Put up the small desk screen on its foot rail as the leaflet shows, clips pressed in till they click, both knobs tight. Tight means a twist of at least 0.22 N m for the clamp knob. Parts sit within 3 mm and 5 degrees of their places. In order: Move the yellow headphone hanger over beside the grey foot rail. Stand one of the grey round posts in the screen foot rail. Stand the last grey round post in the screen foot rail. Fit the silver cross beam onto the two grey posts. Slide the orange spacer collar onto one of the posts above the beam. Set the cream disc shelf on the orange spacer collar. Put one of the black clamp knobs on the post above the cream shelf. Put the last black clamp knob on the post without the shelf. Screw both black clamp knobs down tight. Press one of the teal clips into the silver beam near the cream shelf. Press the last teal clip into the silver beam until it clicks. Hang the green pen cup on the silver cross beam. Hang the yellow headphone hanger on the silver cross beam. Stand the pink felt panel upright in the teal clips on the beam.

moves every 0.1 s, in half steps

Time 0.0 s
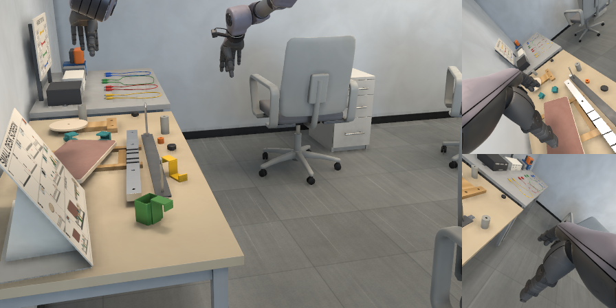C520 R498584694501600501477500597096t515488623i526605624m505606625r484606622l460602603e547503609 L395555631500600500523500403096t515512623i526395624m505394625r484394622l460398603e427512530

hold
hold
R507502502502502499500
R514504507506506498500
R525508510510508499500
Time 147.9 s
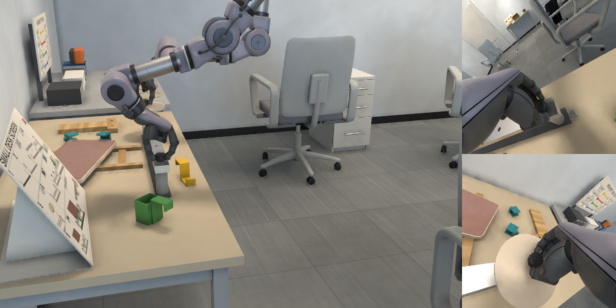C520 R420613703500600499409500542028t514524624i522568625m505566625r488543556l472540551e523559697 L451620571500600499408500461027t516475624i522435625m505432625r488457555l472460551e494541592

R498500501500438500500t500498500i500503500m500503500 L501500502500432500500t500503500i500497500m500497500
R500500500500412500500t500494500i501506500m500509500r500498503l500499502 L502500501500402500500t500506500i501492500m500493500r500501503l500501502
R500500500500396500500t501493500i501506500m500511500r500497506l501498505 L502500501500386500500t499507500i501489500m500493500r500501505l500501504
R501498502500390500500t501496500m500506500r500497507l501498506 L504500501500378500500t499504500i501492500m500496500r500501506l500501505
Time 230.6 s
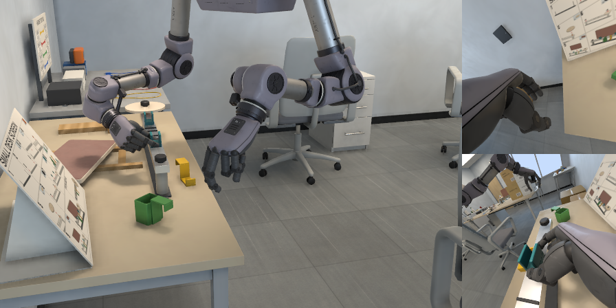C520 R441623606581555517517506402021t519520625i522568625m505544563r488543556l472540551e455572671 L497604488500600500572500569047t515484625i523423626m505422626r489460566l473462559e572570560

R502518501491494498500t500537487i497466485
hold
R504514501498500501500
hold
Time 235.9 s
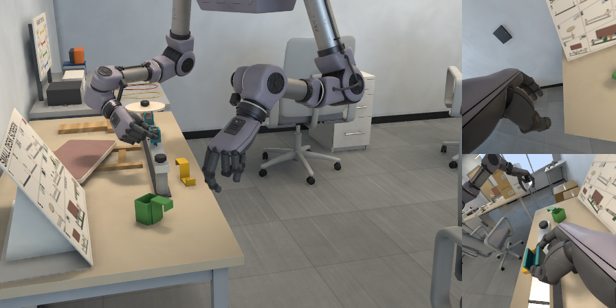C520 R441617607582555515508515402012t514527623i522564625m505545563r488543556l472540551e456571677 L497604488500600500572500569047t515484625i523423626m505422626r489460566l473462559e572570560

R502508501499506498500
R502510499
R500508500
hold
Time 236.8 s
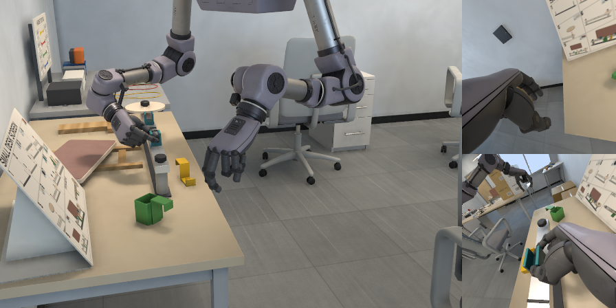C520 R442620607583554514507515401012t514527623i522564625m505545563r488543556l472540551e456571677 L497604488500600500572500569047t515484625i523423626m505422626r489460566l473462559e572570560

R498514499491494498500
R498514501485490498500
R501516502481488497500
R501518502481488499500
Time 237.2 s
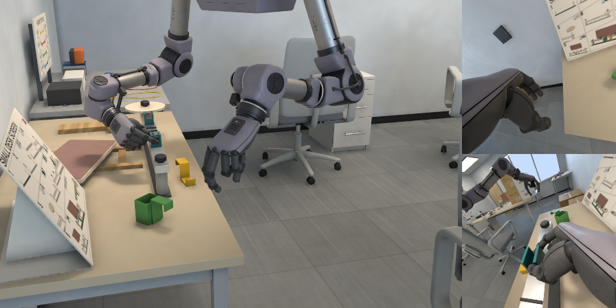C520 R441621607584553513514503401012t520527623i522564625m505545563r488543556l472540551e454571675 L497604488500600500572500569047t515484625i523423626m505422626r489460566l473462559e572570560

R501516502487492499500
R502516501494496500500
hold
R503514503
hold
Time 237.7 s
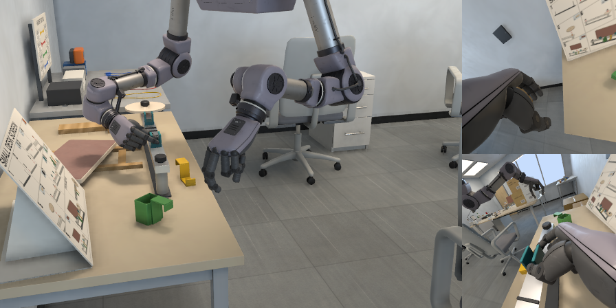C520 R441622607584553513517498401013t522527623i522565625m505545563r488543556l472540551e453572673 L497605488500600500572500569047t515484625i523423626m505422626r489460566l473462559e572570561

Rt497527490i498471486
Rt496522493i498475490
R503514503501500502500t495518495i498479492
R502508501509506504500t495516496i498481493
R502502501518512506500t495514497i499483494
R502498501522514505500t496512497i499485495
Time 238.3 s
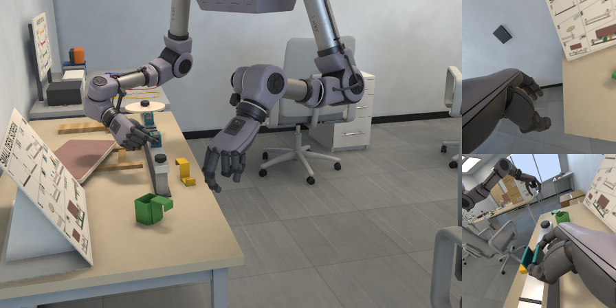C520 R441621607583554514513505401013t519527623i522564625m505545563r488543556l472540551e454572675 L497604488500600500572500569047t515484625i523423626m505422626r489460566l473462559e572571560

R502494501522514505500t497511497i499486495
R500494500513510503500
Rt500508498i499489496
R498498501502502499500i499488496
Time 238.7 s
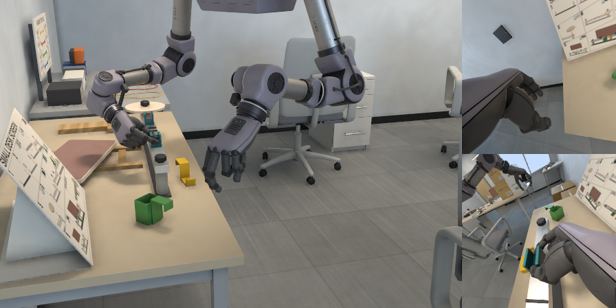C520 R442620607583554514506515401012t514527623i522565625m505545563r488543556l472540551e456571677 L498604488500600500572500569047t515484625i523423626m505422626r489460566l473462559e572571560

Rt502509498
hold
hold
hold
R498496501
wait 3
R498498501t502506499i499491497m500500501r500499501l500500501
R498500501t502498500i500501499m500499505r500498504l500499504
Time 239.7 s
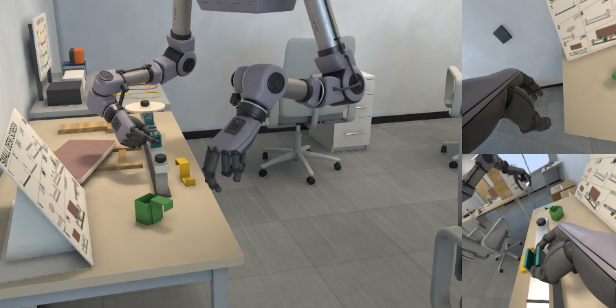C520 R442620607583554513506516401012t513527623i522565625m505544563r488543557l472540551e457571677 L498604488500600500572500569047t515484625i523423626m505422626r489460566l473462559e572570560

Rt502488501i501512500m500499506r500497508l501497506
Rt502485501i502516500m500498508r500499507l500499505
Rt501484501i501514501m500500506r500499506l500499505
Rt500492500m500501505
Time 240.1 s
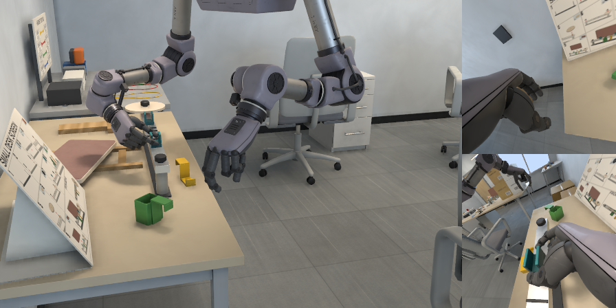C520 R442620607583554513506516401034t515512624i524580626m505543572r489540565l473538558e456571677 L497604488500600500572500569047t515484625i523423626m505422626r489460566l473462559e572570560

R500502500t500498500i500501500m500501503
R499500498
R500490500
R500478500
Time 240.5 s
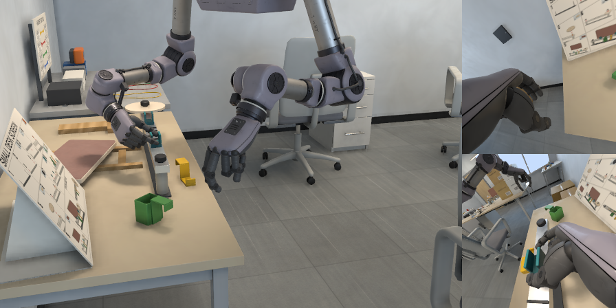C520 R442620607583554513506516401035t515512624i524580625m505544574r489540566l473538559e456571677 L497604488500600500572500569047t515484625i523423626m505422626r489460566l473462559e572570560

R500460500
R500446500
R501438502
R501440502
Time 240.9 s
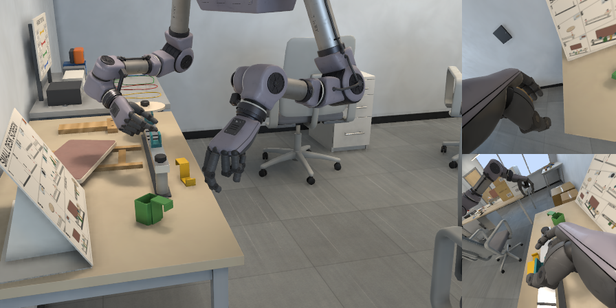C520 R441607607583554514506516401035t515512624i524580625m505544574r489540566l473538559e454569682 L497604488500600500572500569047t515484625i523423626m505422626r489460566l473462559e572570560

R500456500
R500472500
R502486499
R500496500
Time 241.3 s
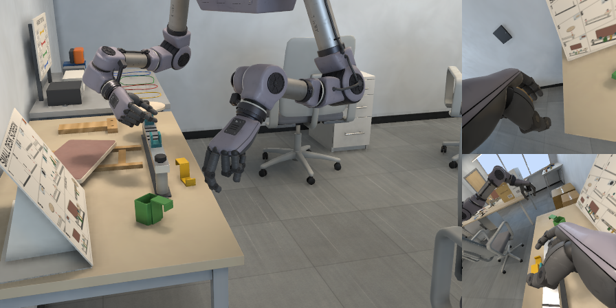C520 R442602607583554514506516401035t515512624i524580625m505544574r489540566l473538559e452567686 L497604488500600500572500569047t515484625i523423626m505422626r489460566l473462559e572570560

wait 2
B499501499
B497507497
B494516493
B491525489
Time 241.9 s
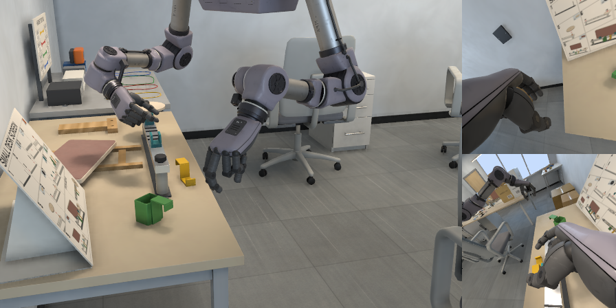C520 R444602607583554513505516401035t515512624i524580625m505544574r489540566l473538559e455567685 L499604487500600500573500568047t515484625i523423626m505422626r489460566l473462559e574571559

B488533485
B486540482
B484547479
B482553476
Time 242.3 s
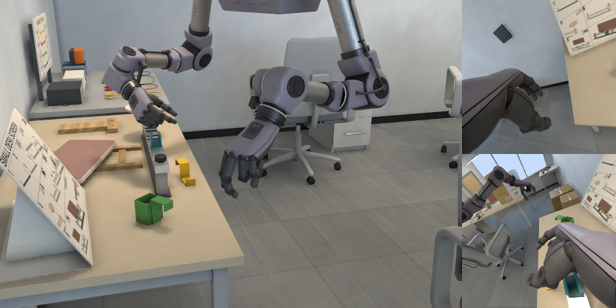C520 R457602603584554509500516401035t515512624i524580625m505544574r489540566l473538559e474567680 L506604481500600500576500565047t515484625i523423626m505422626r489460566l473462559e587571547

B480558474
B478562472
B478564471
B477567470
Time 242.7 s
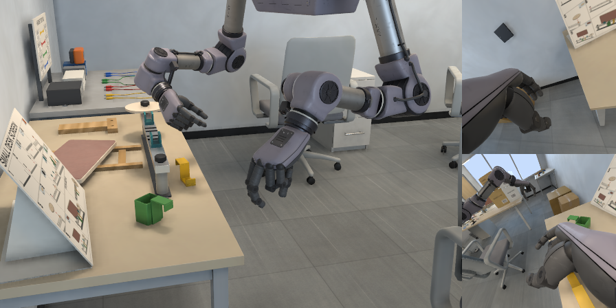C520 R479602594584554502493516402035t515512624i524580625m505544574r489540566l473538559e503567670 L520604469501600500581500559047t515484625i523423626m505422626r489460566l473462559e605571529

B477569469
B477567470
B477568470
B478563472
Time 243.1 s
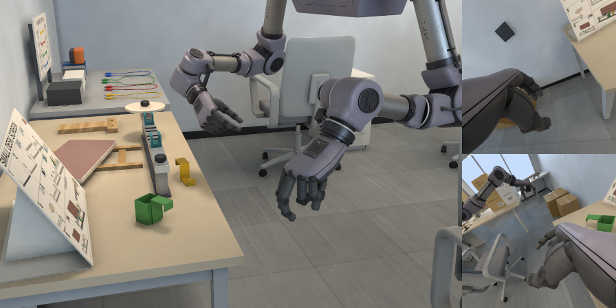C520 R507602581584554494483516403035t515512624i524580625m505544574r489540566l473538559e535567656 L535604453501600500586500551047t515484625i523423626m505422626r489460566l473462559e623571506

B479561472
B481555475
B483549478
B485542481
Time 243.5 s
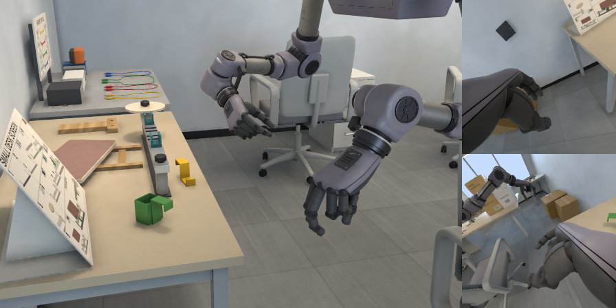C520 R527602570583554488476516404035t515512624i524580625m505544574r489540566l473538559e560567642 L545604439501600500590500544047t515484625i523423626m505422626r489460566l473462559e637571487

B487537483
B490529487
B493520491
B496511495
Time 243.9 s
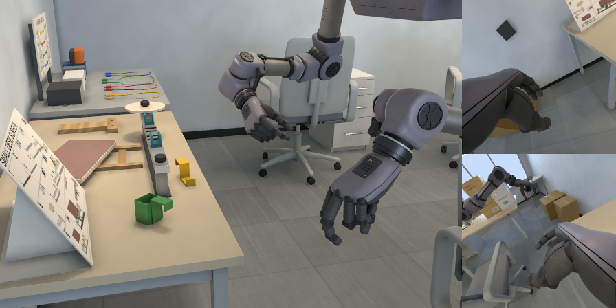C520 R537602563583554485472516405035t515512624i524580625m505544574r489540566l473538559e574567634 L550604432500600500591500541047t515484625i523423626m505422626r489460566l473462559e644570475

hold
hold
hold
hold
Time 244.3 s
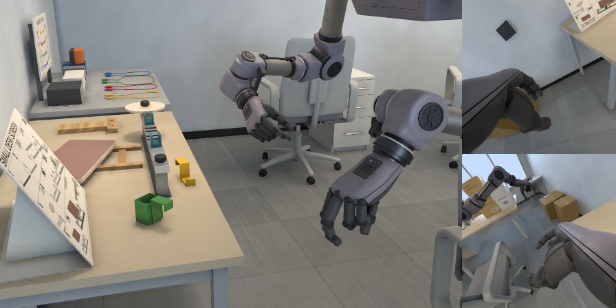C520 R538602563583554484472516405035t515512624i524580625m505544574r489540566l473538559e574567633 L550604432500600500592500540047t515484625i523423626m505422626r489460566l473462559e645570474

hold
R491500496501500504500
R478500493502502508500
R459500486503504512500
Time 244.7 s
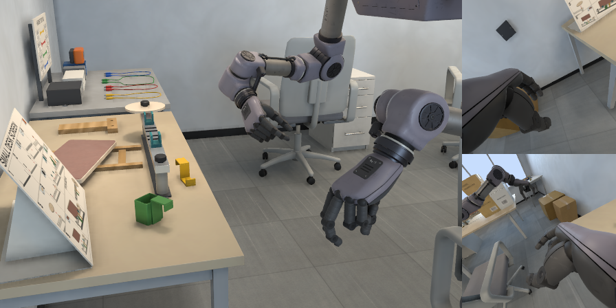C520 R536602562581556484471516406035t515512624i524580625m505544574r489540566l473538559e574567632 L550604432500600500592500540047t515484625i523423626m505422626r489460566l473462559e645570474

R441500478507504517500
R420500471509506525500
R405500463510508530500
R394500460511508534500
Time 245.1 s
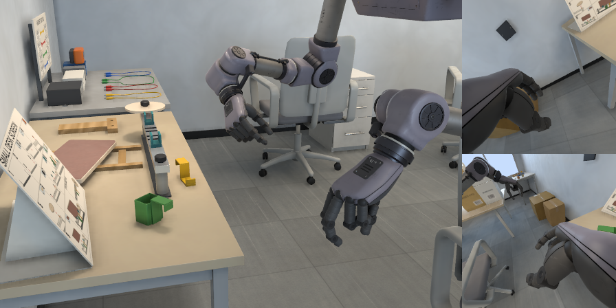C520 R520603557570569484464516408035t515512624i524580625m505544574r489540566l473538559e566571622 L550604432500600500592500540047t515484625i523423626m505422626r489460566l473462559e645571474

R390500459512508536500
R388502459512508536500
R388502459512510536500
R390502459512510538500
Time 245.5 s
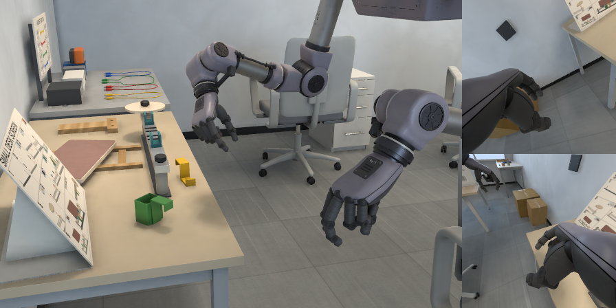C520 R495604548550585487454513412035t515512624i524580625m505544574r489540566l473538559e556574603 L550604432500600500592500540047t515484625i523423626m505422626r489460566l473462559e645571475

R392502458512508538500
R389502457512508538500
R390504459512508536500
R392504460512510536500
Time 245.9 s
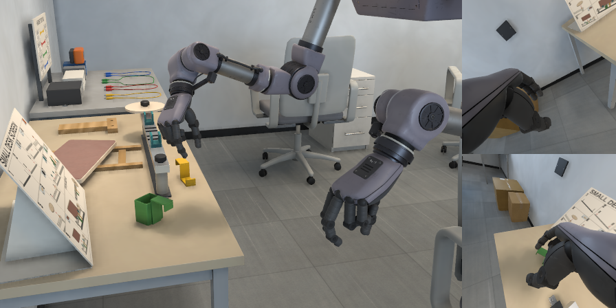C520 R474605541529595491447508415035t515512624i524580625m505544574r489540566l473538559e546571587 L550604432500600500592500540047t515484625i523423626m505422626r489460566l473462559e645571475

R399504462512510536500
R415504467511508532500
R431504475509506525500
R452502482507504517500
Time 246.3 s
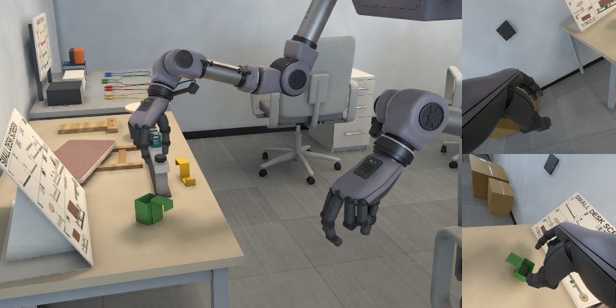C520 R452606533505600498441502419035t515512624i524580625m505544574r489540566l473538559e538567576 L550604432500600500592500540047t515484625i523423626m505422626r489460566l473462559e645571474

R470502489505502511500
R488502495
R498502499
hold
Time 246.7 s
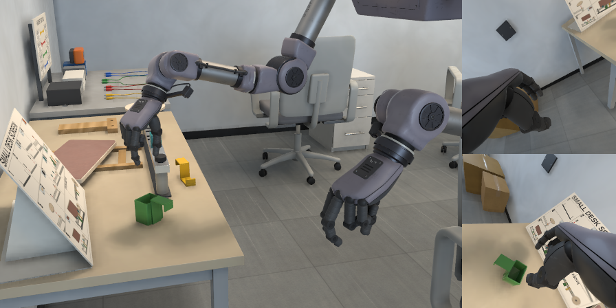C520 R448606532501600500440501420035t515512624i524580625m505544574r489540566l473538559e537565574 L550604432500600500592500540047t515484625i523423626m505422626r489460566l473462559e645570474

hold
Ri500502500
Rt500495501i501508501m500501511
Rt500486501i501515501m500514535
Rt500480499i502521499m500537546
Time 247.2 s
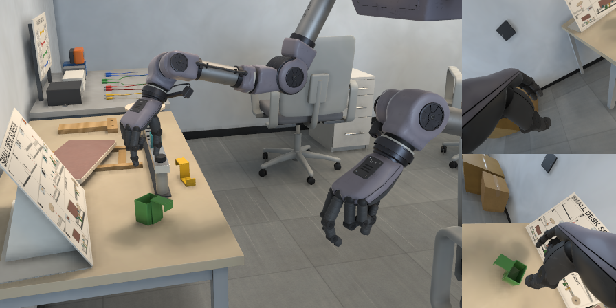C520 R448606532501600500440501420046t515506625i524589626m505545590r489540566l473538559e537565574 L550604432500600500592500540047t515484625i523423626m505422626r489460566l473462559e645570474

Rt500482498i501514499m500557536
Ri501509498m500548515
Rm500527502
Rm500510499
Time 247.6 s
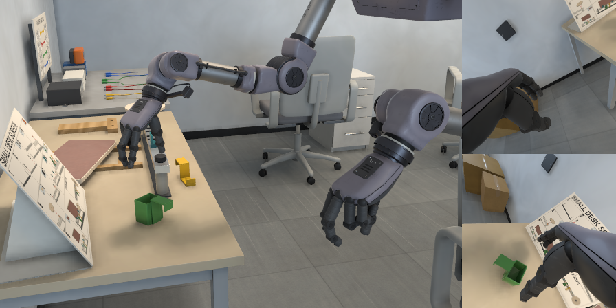C520 R448606532501600500440501420096t515488623i526604625m505603625r489540566l473538559e537565574 L550604432500600500592500540047t515484625i523423626m505422626r489460566l473462559e645570474

hold
R500506500t500503501i500497500m500495500
R498514501501500502500t500506501i499494500m500491500
R498532501t500509501i499492500m500488500
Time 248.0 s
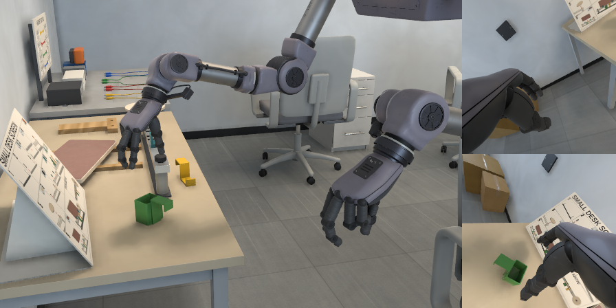C520 R448607532500600500440500420094t515491624i525599626m505601625r489540566l473538559e537565574 L550604432500600500592500540047t515484625i523423626m505422626r489460566l473462559e645570474

R500552500t500510500i499493499m500495500
R500572500498500501500t500505500i500498499m500495500
R498584501t500505500i500497500m500496500
R498584501t500504500i500499500m500498500
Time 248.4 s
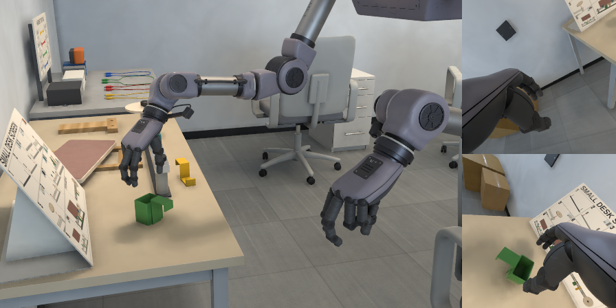C520 R447621532500600500440500420078t515500624i525593625m505593625r489540566l473538559e537565574 L550604432500600500592500540047t515484625i523423626m505422626r489460566l473462559e645570474

R500574500t500508500i500496500m500497500r500500498l500500499
R500556500t500501500i500501500m500499500r500499500l500500501
R500540500i500499500r500500501l500500501
R500526500t500498500r500500501
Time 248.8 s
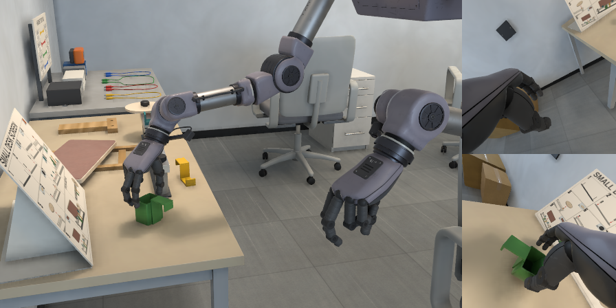C520 R447634532500600500440500420072t515504624i525591626m505591625r489540566l473538560e534564574 L550604432500600500592500540047t515484625i523423626m505422626r489460566l473462559e645570474

R500516500
R500508500501500502500
hold
hold
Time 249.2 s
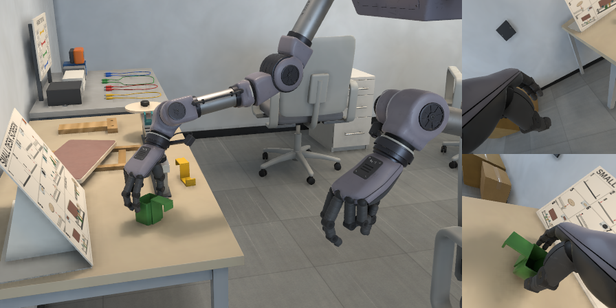C520 R447636532499600500440499420072t515504624i524590625m505591625r489540566l473538560e534564574 L550604432500600500592500540047t515484625i523423626m505422626r489460566l473462559e645570474

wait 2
R500502500t500502500i500499500m500498500
R500504500501500498500t500505500i500495500m500495500
R500504500t500505500
Rt500505500i500495500m500495500
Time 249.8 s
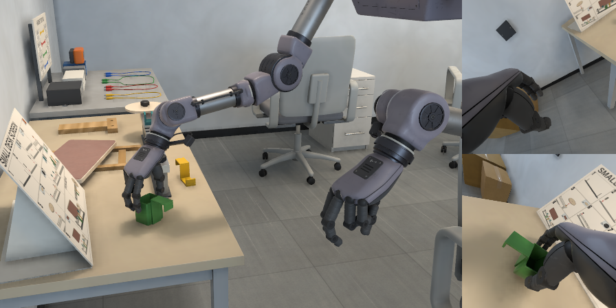C520 R447637532500600500440500420064t515507624i524586625m505587625r489540566l473538560e533563573 L550604432500600500592500540047t515484625i523423626m505422626r489460566l473462559e645570474

Rt500505500i500495500m500495500
Rt500505500i500495500m500495500
Rt500504500i500495500m500495500
Rt500504500i500495500m500495500
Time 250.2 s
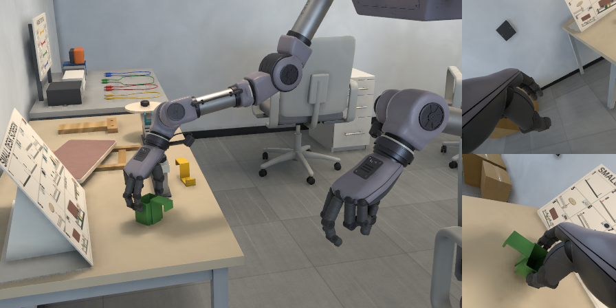C520 R447637532500600500440500420054t515512624i524581625m505581625r489540566l473538560e533563573 L550604432500600500592500540047t515484625i523423626m505422626r489460566l473462559e645570474

Rt500503500i500499500m500499500l500500499
Rt501511499i500496499m500497499r500500498l500500498
Rt501519497i499493499m500493498r500500497l500500497
Rt501521497i499491499m500491498r500500497
R500498500t501521497i499489499m500489498r500500497l500500498
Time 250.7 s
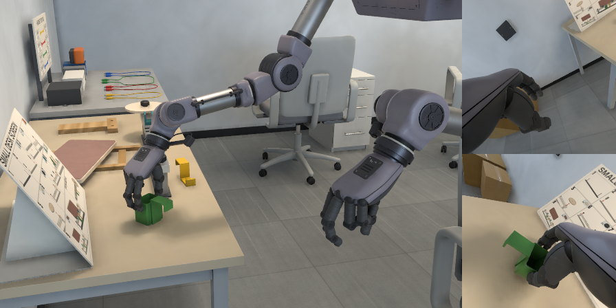C520 R447637532500600500440500420051t515514624i523580625m505580625r489540563l473538557e533563573 L550604432500600500592500540047t515484625i523423626m505422626r489460566l473462559e645570474

R500488500i499488499r500500497l500500498
R500476500r500500497l500500498
R500454500r500500497l500500498
R500430500
